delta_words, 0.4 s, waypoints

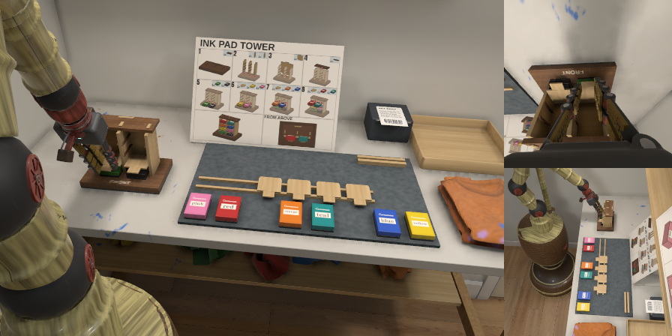R -343 592 843, 5 90 43, -99 0 11, 27. Base. Camera 662, 1 58 82, 100 -3 0

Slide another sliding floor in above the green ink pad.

R right 0 tipaway 0 open 15 B500501500
